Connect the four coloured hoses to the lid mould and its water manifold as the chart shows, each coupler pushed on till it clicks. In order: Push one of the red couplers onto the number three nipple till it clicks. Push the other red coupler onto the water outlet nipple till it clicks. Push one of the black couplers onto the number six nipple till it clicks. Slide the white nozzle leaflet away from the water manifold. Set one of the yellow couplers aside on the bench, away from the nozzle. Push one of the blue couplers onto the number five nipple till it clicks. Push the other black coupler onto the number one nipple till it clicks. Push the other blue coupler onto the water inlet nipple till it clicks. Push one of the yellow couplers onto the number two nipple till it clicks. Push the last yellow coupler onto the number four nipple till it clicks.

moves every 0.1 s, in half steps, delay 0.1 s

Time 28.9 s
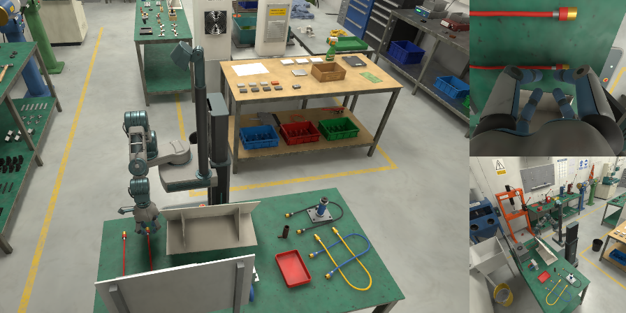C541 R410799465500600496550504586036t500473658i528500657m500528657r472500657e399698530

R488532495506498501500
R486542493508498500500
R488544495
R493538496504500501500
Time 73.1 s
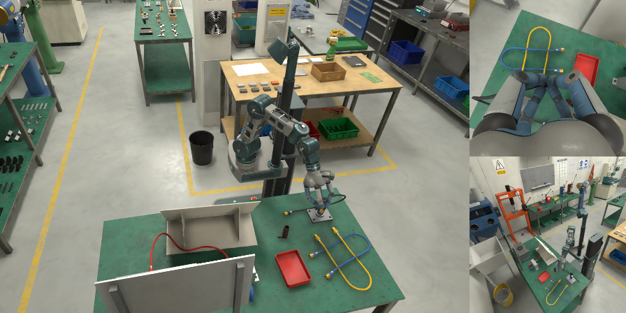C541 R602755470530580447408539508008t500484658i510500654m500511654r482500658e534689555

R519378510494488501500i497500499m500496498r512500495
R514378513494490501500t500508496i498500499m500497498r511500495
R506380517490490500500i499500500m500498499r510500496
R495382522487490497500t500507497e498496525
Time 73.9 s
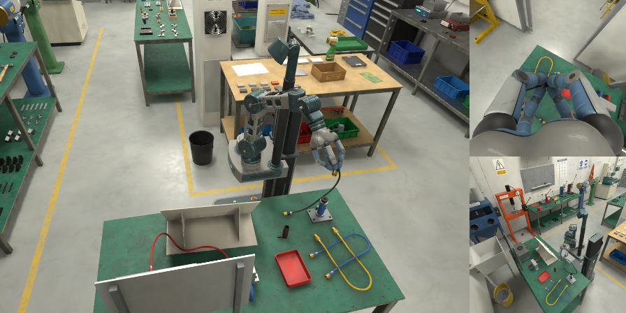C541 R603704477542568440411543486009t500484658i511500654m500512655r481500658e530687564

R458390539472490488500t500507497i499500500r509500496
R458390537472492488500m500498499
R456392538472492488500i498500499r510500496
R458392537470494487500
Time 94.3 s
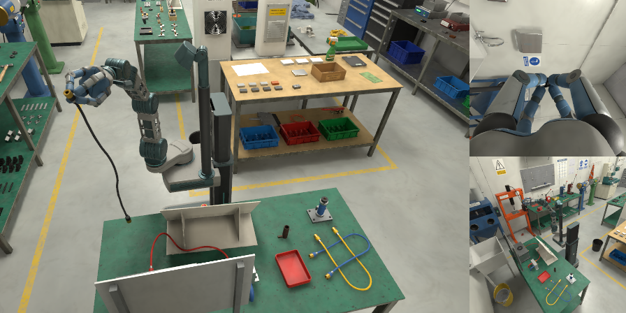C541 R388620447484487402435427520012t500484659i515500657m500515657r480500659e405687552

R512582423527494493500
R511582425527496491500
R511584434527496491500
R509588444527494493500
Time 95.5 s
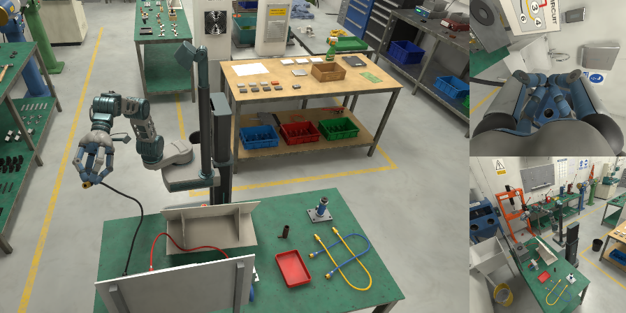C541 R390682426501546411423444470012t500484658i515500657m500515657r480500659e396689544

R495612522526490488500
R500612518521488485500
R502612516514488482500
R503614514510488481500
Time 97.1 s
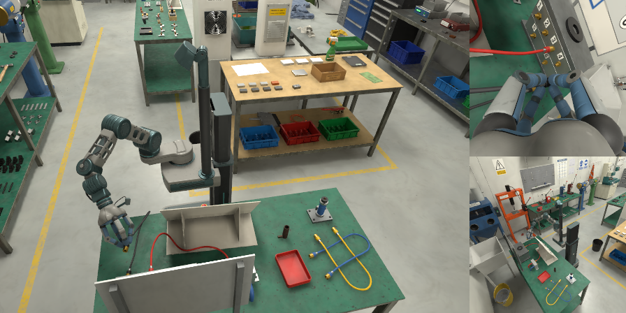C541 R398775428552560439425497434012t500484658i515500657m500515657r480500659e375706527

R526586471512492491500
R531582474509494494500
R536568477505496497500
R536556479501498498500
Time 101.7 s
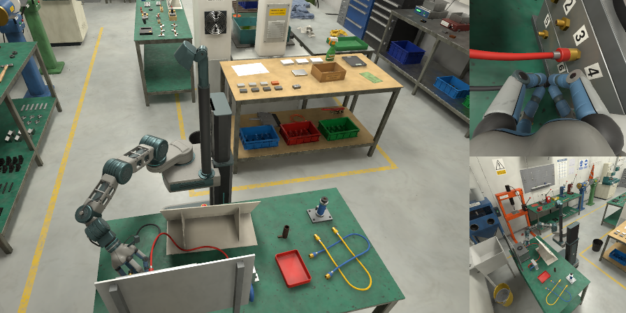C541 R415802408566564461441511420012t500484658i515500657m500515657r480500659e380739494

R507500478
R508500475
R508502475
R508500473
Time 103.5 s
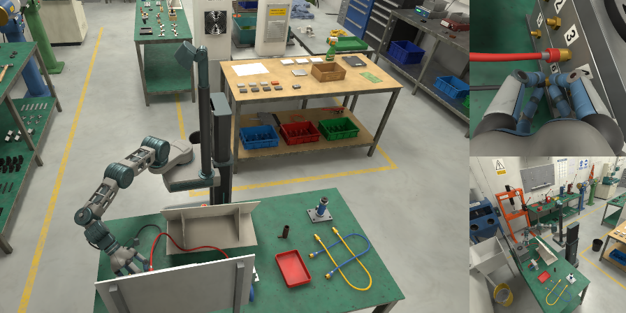C541 R416801405566563460441510420018t500480659i518500657m500517657r475500660e381742492

R485484524t500487499m500513500r492500498
R476470527i507500500r494500499
R472456527499498504500t500498500r497500500
R476442528497496511500
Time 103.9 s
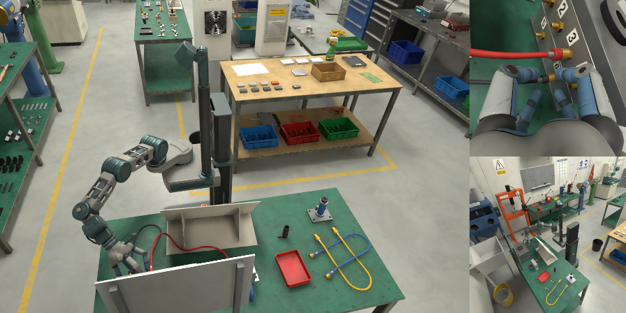C541 R412797409566564460441510420046t500467657i532500657m500532657r467500657e379737495

R486428526494494518500
R495420524492490525500r501500500e514430542
R507414519488486536500e527430545
R516410515488484542500
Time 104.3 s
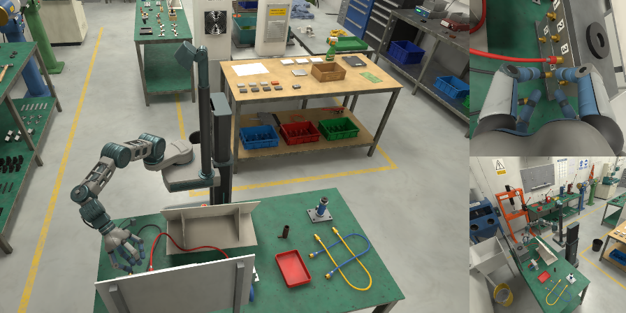C541 R409782414557571459445497417046t500467658i532500657m500533657r467500657e379723503

R524410513487482546500
R523412511489480546500
R521410511491480547500
R523410511491480547500
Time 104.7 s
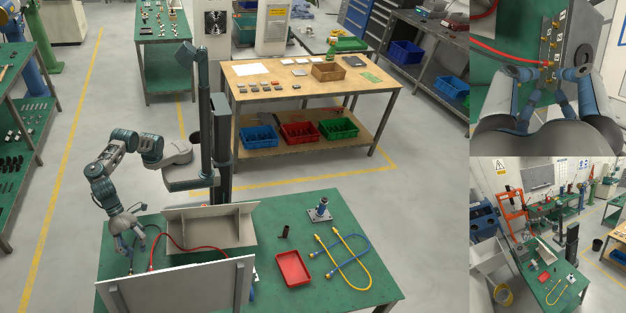C541 R413763417538583459462473412046t500467658i532500657m500533657r468500657e388709511

R530416513492478545500
R535422518494476543500
R547436526495472538500
R564450536497468532500
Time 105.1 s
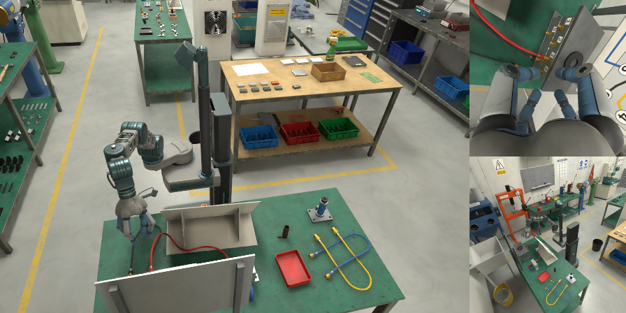C541 R419746421517589458488460409046t500467658i532500658m500533657r468500657e399702516

R581466546498466525500
R593480553496462519500
R599486560497460515500
R601488562497460513500
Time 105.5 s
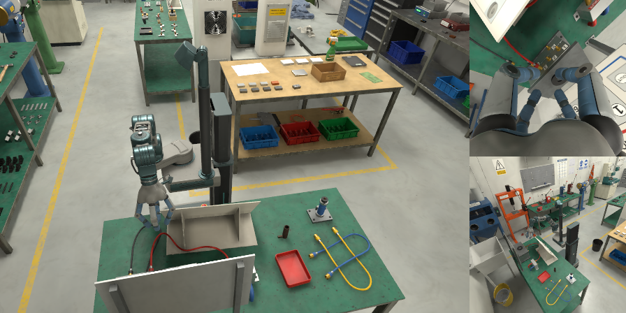C541 R437739431513591460519458411046t500467658i532500658m500533657r468500657e408698523

R604492563497458513500
R604492563497458513500
R601492562499460513500
R599494560499460515500
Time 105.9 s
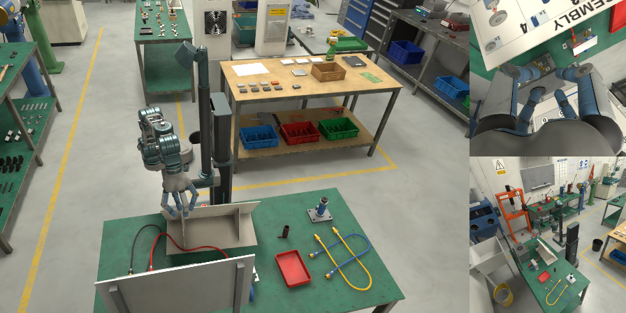C541 R458737444517591462549459423046t500467658i532500658m500533657r468500657e415694531

R594500555504464517500
R584504548509468520500
R566508535511474520500
R550512527511480520500
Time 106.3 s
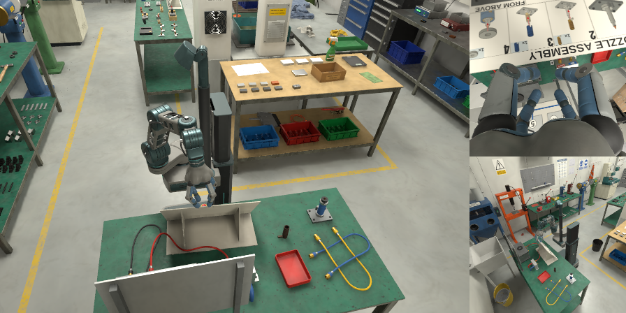C541 R477737455514594470572469438046t500467658i532500658m500533657r468500657e426692531

R531512519510488516500
R521510511509494512500
R507508504
hold
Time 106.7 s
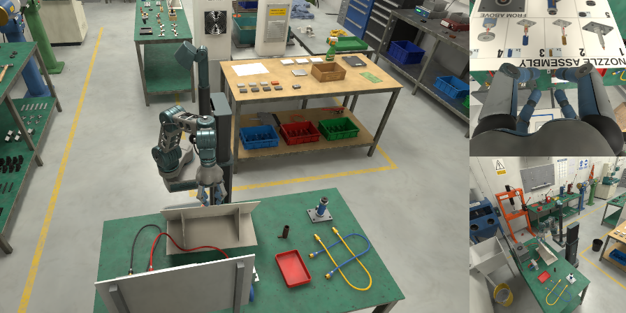C541 R484739459507597477580481443046t500467658i532500658m500533657r468500657e440691528

hold
hold
hold
hold
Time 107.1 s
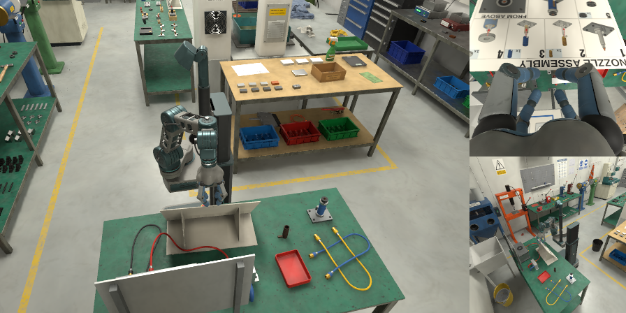C541 R484740459507597477579481442046t500467658i532500658m500533657r468500657e441691528

hold
hold
R498508500505500503500
R498516500511500503500
R498530500518500506500
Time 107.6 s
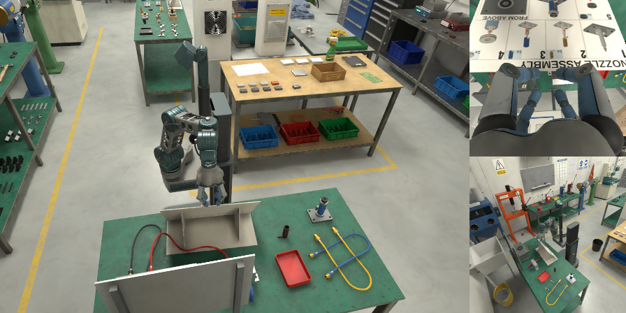C541 R483741459505598480580484442046t500467658i532500658m500533657r468500657e442691528

R495540503522500507500
R498544507520500505500
R496542509515500504500
R495534512511500503500
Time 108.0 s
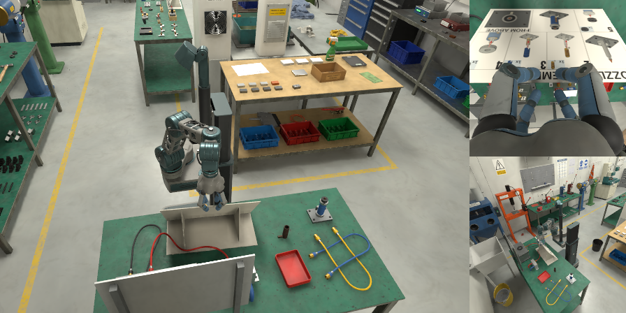C541 R483749460501600494580495440046t500467658i532500658m500533657r468500657e446694522

R498528511509500502500
R500522508506500501500
R497514505
R499506502
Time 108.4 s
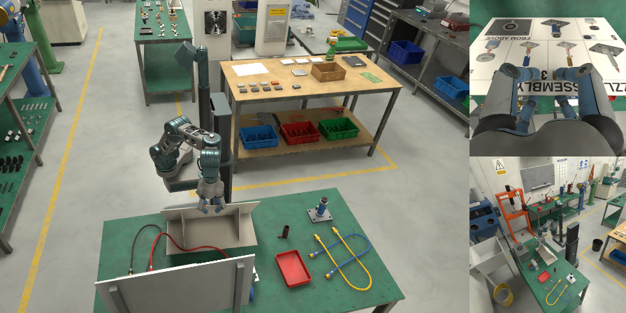C541 R482755463500600500580500440046t500467658i532500658m500533657r468500657e446698519

hold
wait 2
Rt500512500i488500500m500488500r512500500
hold
Rt500513500i488500500m500488500r512500500
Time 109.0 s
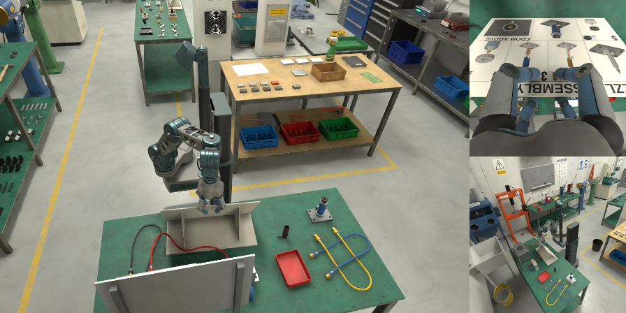C541 R482755463500600500580500440043t500469658i531500658m500531657r469500658e445699519

Rt500513500i487500500m500488500r512500500
Rt500502499i497500499m500497499r503500499
Rt500505497i492500496m500492496r508500496
Rt500508495i489500493m500488493r513500493
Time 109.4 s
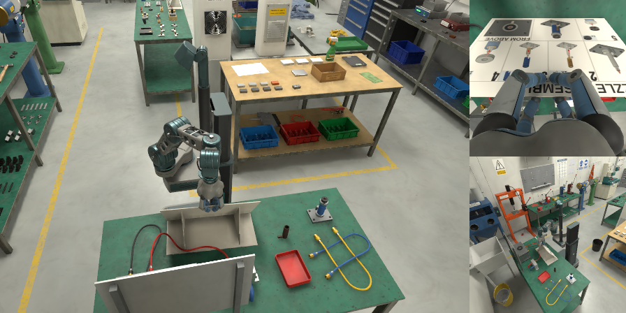C541 R482755463500600500580500440016t500483659i517500658m500518658r482500658e445699519

R500500500500500500500t500507497i490500495m500490495r510500495
Ri492500496m500492496
Rm500492497
Ri492500496m500491496r509500496
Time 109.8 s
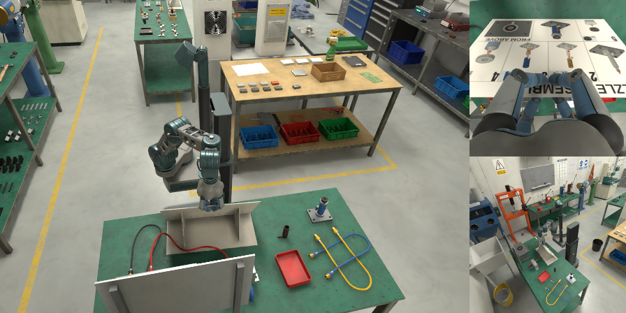C541 R482755463500600501580501440014t500484657i516500656m500517656r484500656e445699519

Ri492500497m500492497
Ri492500496m500491496
Rt500507496i490500495m500490495r510500495
Rt500508496i489500494m500488494r512500494
Ri488500494r513500494
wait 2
R501498504
R500496508496498501500
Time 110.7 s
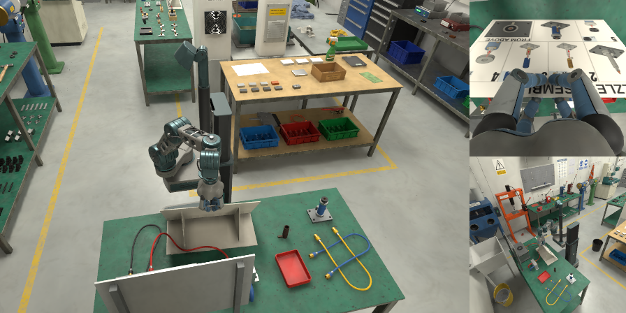C541 R482755463500600501580501440013t500484656i516500656m500516656r484500656e446699519

R498496519498496500500
R497498530498494499500
R494500534498492499500
R494502534496492501500
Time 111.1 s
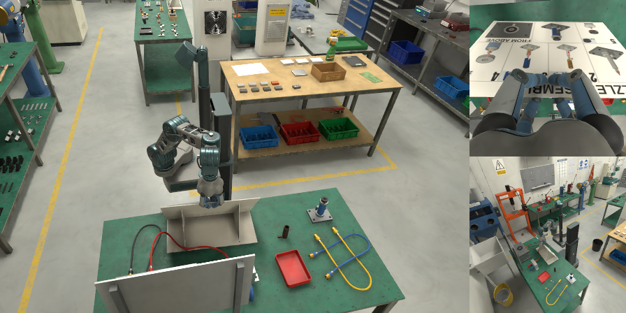C541 R481755468500600501582501443012t500485656i515500656m500516656r485500656e444698521

R498504525498494500500i490499495r511499494e494502516
R499504515498496500500
R499504506
hold
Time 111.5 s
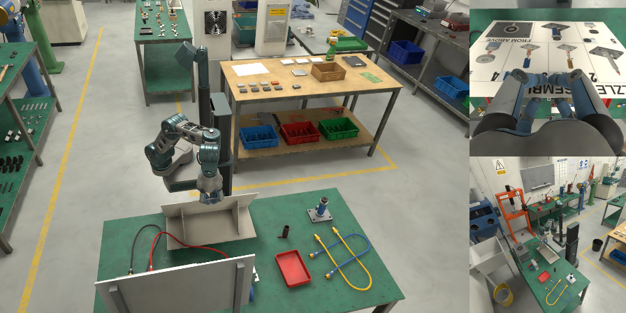C541 R481755472500600501584501445012t500485656i515500656m500516656r485500656e442698524

Ri490499495m500488494r512499494
hold
R500500500500500500500
Ri490499496r512499494
Ri490499495r512499494
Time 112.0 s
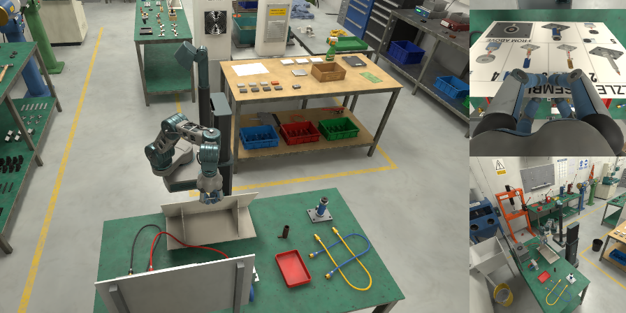C541 R481755472499600502584502445012t500485656i515500656m500516656r485500656e442698524

Ri490499495r511499494
Ri490499495r512499494
Ri490498495r512499494
R500500500500500500500i490498495r512498494
Ri490498495r512498494
Ri490498495r511498494
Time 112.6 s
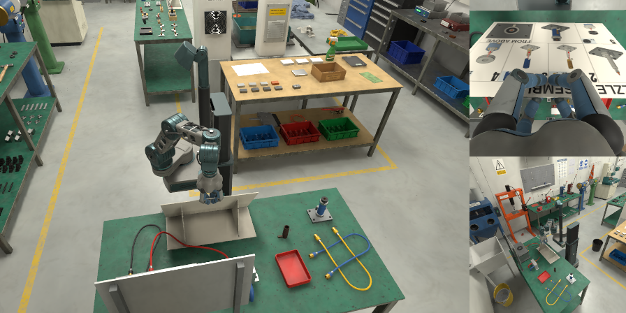C541 R481755472499600503584502445012t500485656i515500656m500515656r485500656e442698524

Ri490498495r511498494
Ri490498495r511498494
Rt500505498i494499497m500493496r507499496
Rt500501499i499500499m500498499r502500499
Rt500498500i502500500m500502500r498500500
Rt500496500i504500500m500504500r496500500
Rt500492500i508500500m500507500r493500500
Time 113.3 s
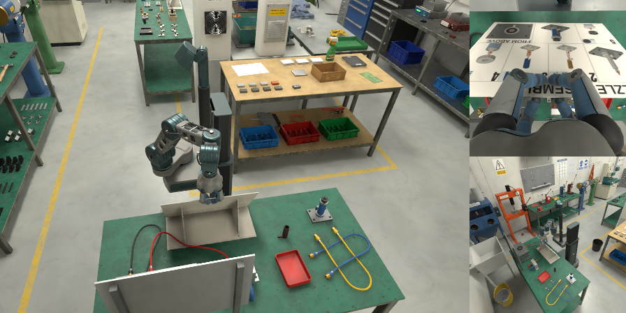C541 R481755472499600503584502445014t500484656i516500656m500517656r484500656e442698523

Rt500485501i517500501m500517501r483500501
Ri514500501m500513501r485500501
Rt500491501i510500501r490500501
Ri504500501
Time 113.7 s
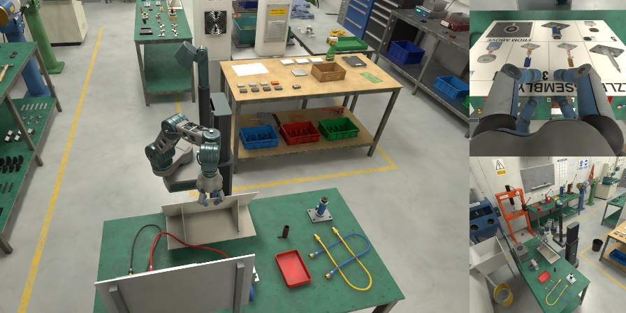C541 R481755472499600503584502445042t500470657i530500657m500531657r469500657e442698524

hold
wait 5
R500496498496500499500
R501492496491498498500
R501482494491498498500
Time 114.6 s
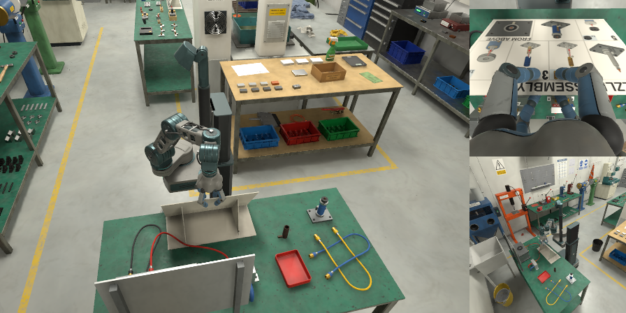C541 R481754472500600501584500445045t500468657i533500657m500532657r468500657e442698524

R502474493491500498500
R504468491489500497500
R502464493485498496500
R503458495480496495500
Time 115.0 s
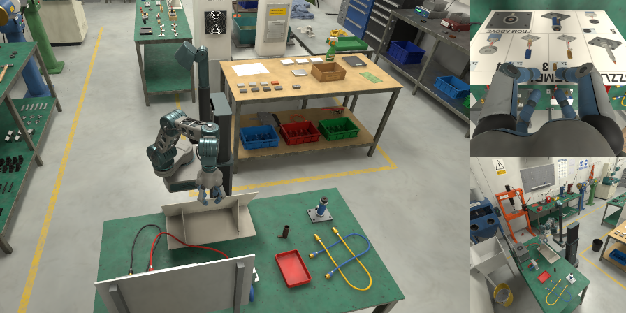C541 R481749470502600493584494446045t500468657i533500657m500532657r468500657e440695526

R506458492476494495500
R517466486476484495500
R527478477481474498500
R533492467488466501500
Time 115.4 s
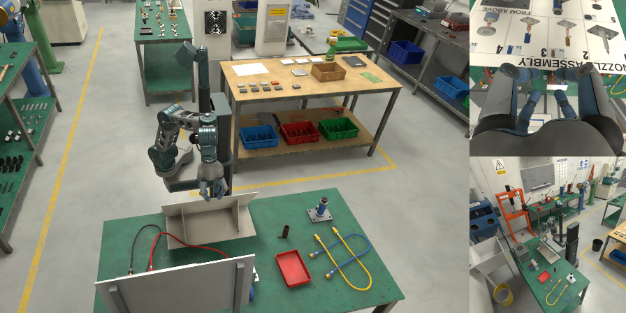C541 R484741467507597477588483456045t500468657i533500657m500532657r468500657e437692531

R542500461493460504500
R543504459493458504500
R545504458493458504500
R543504459491458504500
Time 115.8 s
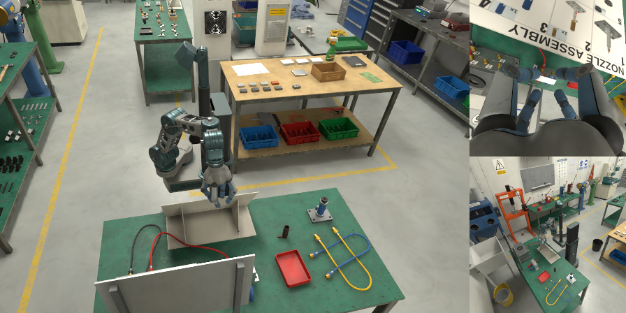C541 R493741459511596474597484484045t500468657i533500657m500532657r468500657e441694527

R545506458491456504500
R543506459491458504500
R542508461491458506500
R541516467492458508500
